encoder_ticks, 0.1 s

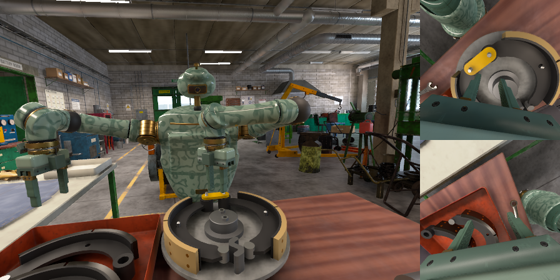R joints 139 66 -120 97 -113 111 -91, 510 -413 153, -1 -1 -100, -99 14 1, 74. L joints 119 22 -96 104 -110 105 3, 474 53 135, 0 1 -100, 70 71 1, 40. Torso joints 204. Base. Camera 1040 13 358, -99 4 -14, 5 100 -4
3630,2802,682,3150,764,3308,1016,74,3407,2299,958,3236,797,3244,2086,40,204,0,0,2048

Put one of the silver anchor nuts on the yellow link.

3630,2801,682,3149,764,3308,1016,74,3391,2294,967,3184,773,3264,2294,35,204,0,0,2048
